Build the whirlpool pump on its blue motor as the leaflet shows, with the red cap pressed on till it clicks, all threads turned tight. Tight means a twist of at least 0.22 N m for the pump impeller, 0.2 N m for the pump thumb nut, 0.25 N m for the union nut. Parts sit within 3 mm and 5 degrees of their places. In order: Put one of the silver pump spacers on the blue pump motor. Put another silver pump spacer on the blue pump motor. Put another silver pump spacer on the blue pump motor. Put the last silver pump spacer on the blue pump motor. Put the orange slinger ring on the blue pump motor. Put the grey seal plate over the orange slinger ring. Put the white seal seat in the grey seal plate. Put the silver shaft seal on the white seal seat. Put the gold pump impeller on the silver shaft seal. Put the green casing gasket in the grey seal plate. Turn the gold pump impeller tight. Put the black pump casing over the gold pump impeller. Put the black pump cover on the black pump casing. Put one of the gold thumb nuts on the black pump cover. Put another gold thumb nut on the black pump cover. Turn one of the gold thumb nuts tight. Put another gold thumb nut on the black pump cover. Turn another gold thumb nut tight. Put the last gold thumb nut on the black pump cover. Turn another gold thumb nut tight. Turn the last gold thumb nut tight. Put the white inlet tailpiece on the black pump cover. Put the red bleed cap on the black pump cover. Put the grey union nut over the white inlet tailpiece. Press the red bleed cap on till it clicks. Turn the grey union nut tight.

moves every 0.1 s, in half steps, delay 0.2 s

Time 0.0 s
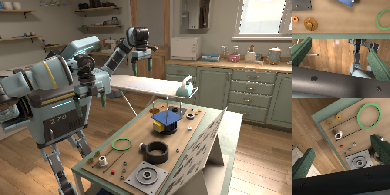C522 R437587435500600500569500573110e373548395 L492567511500600499431500427110e462535579

hold
B500501501
B501504502
B502509504
B503514506
B503518507
B504521509
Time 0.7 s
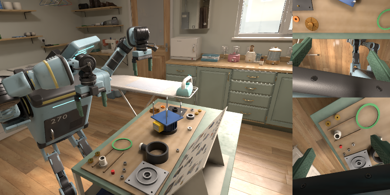C522 R439587437500600500568500573110e377548397 L494566514500600500432500427110e464535582

B505524511
B506527513
B506530514
B506533514
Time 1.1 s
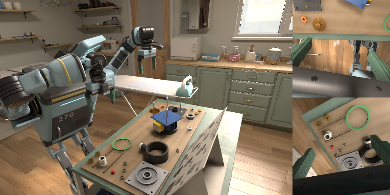C522 R449587445500600500566500575110e389548404 L502566524500600500434500425110e470535592

B507535515
B507536516
B507537517
B507537517
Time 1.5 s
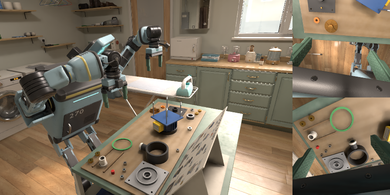C522 R465587459500600500562500578110e407548415 L513566540500600499438500422110e479535606

B507537516
B507536516
B507535516
B507533515
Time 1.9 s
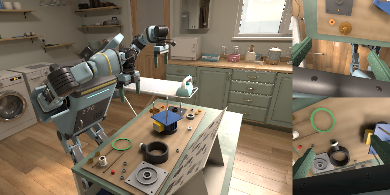C522 R481587475500600500558500581110e425548428 L525567558500600499442500419110e487535623

B506531513
B505528512
B505525512
B505522510
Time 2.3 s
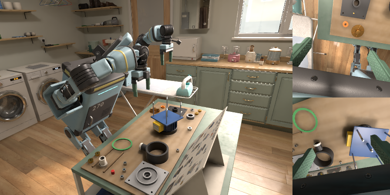C522 R494587489500600500554500584110e440548439 L534567574500600499446500416110e493535636

B504518508
B503514506
B502510505
B501505503
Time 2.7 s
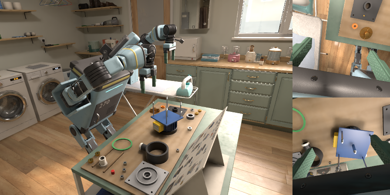C522 R502587498500600500552500586110e448548446 L540567585500600499448499415110e497535645

hold
hold
hold
hold
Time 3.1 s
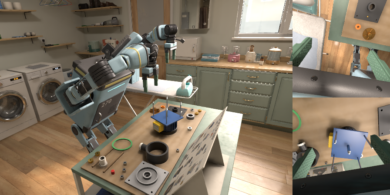C522 R504587500500600500551500586110e450548447 L541567587500600499449500414110e497535646

hold
R494510483498486500492
R484524459494470499485
R475538434490454499500
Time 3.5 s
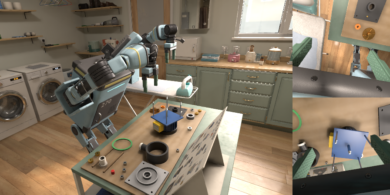C522 R503587500500600500550500587110e449549446 L541567587500600499449500414110e497535646

R469546419488442499492
R466554409484434502500e455536434
R466556403482430504493e449536437
R464556403483428506500e448542441
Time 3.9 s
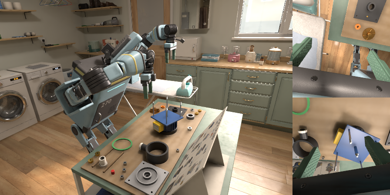C522 R498596485503600492514507599087e442556433 L541567587500600499449500414110e497535646

R464558403483428508492e442544444
R464556403481430510500e440542450
R464554403481430512492e437542454
R464556405479430514500e434536461
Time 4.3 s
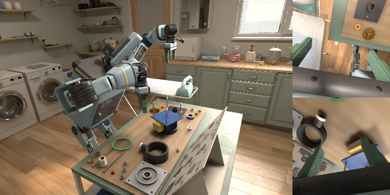C522 R490609463506598481460520590072e429566420 L541567587500600499449500414110e497535646

R464556405480432516493
R464554403480432518500
R464556403480432520492
R464556405478432520500
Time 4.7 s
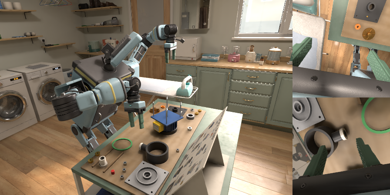C522 R482622441508595470419524554057e414574412 L541567587500600499449500414110e497535646

R464556405478434522493e426530486
R466552409478438524500e433520491
R469546419478444522492
R477536438484458518500
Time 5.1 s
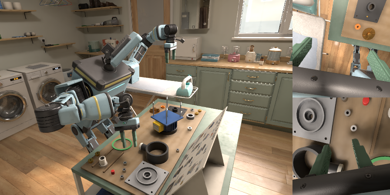C522 R474634420511591460401513504042e398581408 L541567587500600499449500414110e497535646

R484524459489472513500
R492510479495484507500
hold
hold
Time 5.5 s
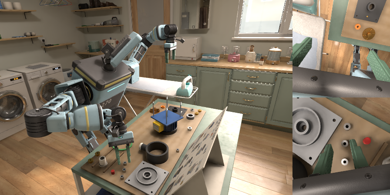C522 R470641408512588453403500475034e391584408 L541567587500600499449500414110e497535646

hold
R500518502
R500536504
R500540502
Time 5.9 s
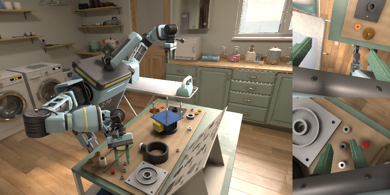C522 R470642407513587453404500474034e391585408 L541567587500600499449500414110e497535646

R500532500500500500473
R500518500
hold
hold
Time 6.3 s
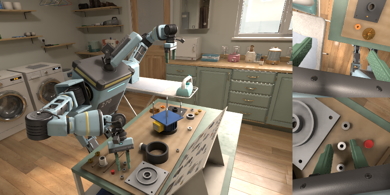C522 R470649408513587453404500474023e392587408 L541567587500600499449500414110e497535646

R500498500
R500476500
R503452506500496500500
R512440523502490502500
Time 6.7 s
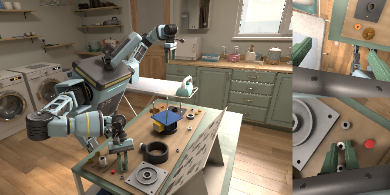C522 R470649408513588453404500474015e392587408 L541567587500600499449500414110e497535646

R527438543502484502500e524466503
R544444572502480502500
R554450593502478502500
R559454600504476502500
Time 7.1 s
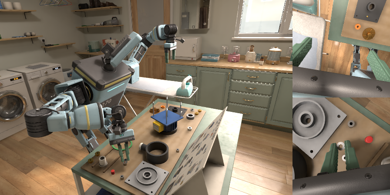C522 R474636415516588456406500465015e397580408 L541566587500600500449500414110e497535646

R559454600504474502500e581460520
R559454600504474502500
R559454602502476500500
R559454602502476500500
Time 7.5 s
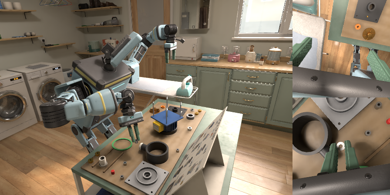C522 R486625437523589461415499448015e415572413 L541567587500600500449500414110e497535646

R559452600502474500500e579464544
R561452600502474500500e576462550
R559454600500474498500e574466557
R559454602500474498500e571470561
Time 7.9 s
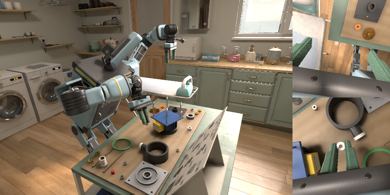C522 R499615460529590468426500432015e433564423 L541566587500600500449500414110e497535646

R559454602500476498500e567472565
R559452600500476496500e562474570
R559452600500474496500e556476573
R559454598498474496500e552478577
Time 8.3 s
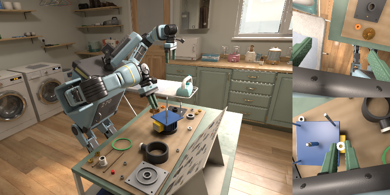C522 R512605483536589473440500420015e448558438 L541566587500600500449500414110e497535646

R556456595498476496500e544480576
R544472578500480496500
R532492557500486496500
R519516532500490496500
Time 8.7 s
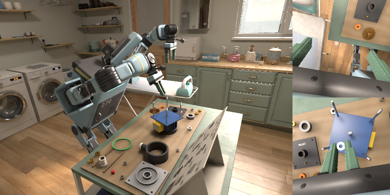C522 R525595504542588479456500410015e458554454 L541567587500600500449500414110e497535646

R509530513500492498500
R502524504
hold
R500500500
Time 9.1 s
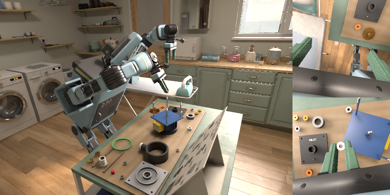C522 R528598511545587482463500407015e461557457 L541567587500600499449500414110e497535646

hold
hold
hold
R500510496498500500500
R497520492498500498500
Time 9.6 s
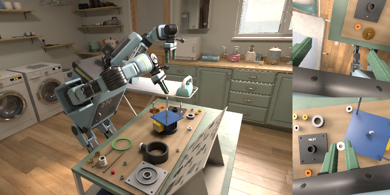C522 R528599511545587482463500407015e461557457 L541567587500600499449500414110e497535646

R497524494
R500524498
R500534500
R500546500e506514497
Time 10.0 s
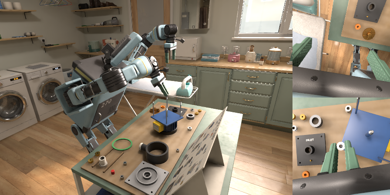C522 R528604510546587482463500407015e461559455 L541566587500600499449500414110e497535646

R500560500
R500570500
R500570500
R500562500
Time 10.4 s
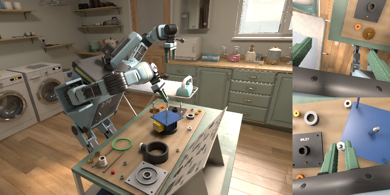C522 R528616510546587481463500407015e463564454 L541567587500600499449500414110e497535646

R498548500
R498530500
R500512500
hold
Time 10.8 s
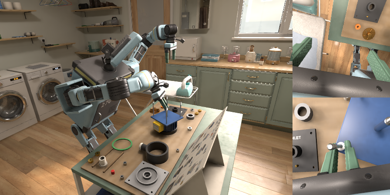C522 R528627510546587481463500407015e465570454 L541567587500600499449500414110e497535646

hold
R500502500500500502512
hold
R500502500
hold
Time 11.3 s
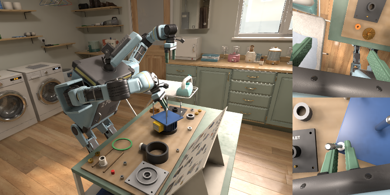C522 R528627510545587481463499407026e465570454 L541567587500600499449500414110e497535646

R500488500500502500500
R500466500500504500500
R490440501498514504500e496460519
R474422505495530509500e498444536
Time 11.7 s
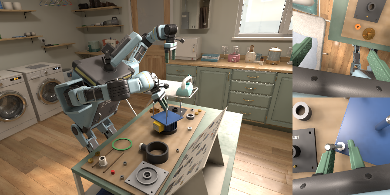C522 R528626510545587481462500408027e465569454 L541567587500600499449500414110e497535646

R451426513493538509500e499446544
R426448522493540507500e498454542
R413474513493538507503e495464529
R415492491492534505500e490476505
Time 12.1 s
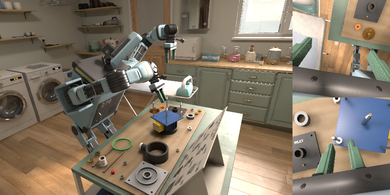C522 R520610512535588469442494419027e464557462 L541567587500600500449500414110e497535646

R423508458494526503500e481490468
R436520422498514500500e464500429
R445526401500508498500
R452528392502508498500
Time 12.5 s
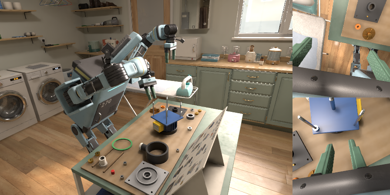C522 R502609507525587458426489434030e459554456 L541567587500600499449500414110e497535646

R458530390502508498500
R460530390502506498500
R460528392502506498503e417526414
R460528392502508498500e409528421
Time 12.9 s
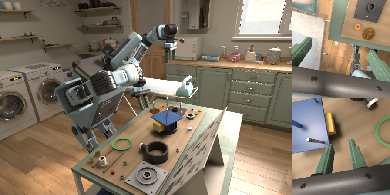C522 R492616483525587458422492438030e445560434 L541567587500600499449500414110e497535646

R460528392502508498500e402532428
R460528392502506498500e395534437
R461526394502506496500
R459526394502508496500
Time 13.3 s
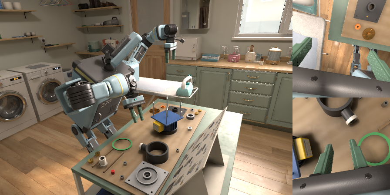C522 R484622458524588458419495442033e423567417 L541567587500600499449500414110e497535646

R458528392500508498500
R460528392500506498500
R465534401502506498500e402534488
R472546421502506496500
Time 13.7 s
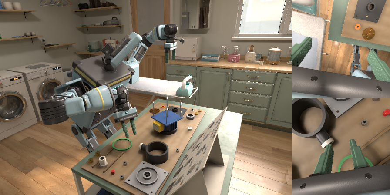C522 R475628434524587458416497446033e399577409 L541566587500600499449500414110e497535646

R480548448
R489548473500504498500
R497534490
R500514500
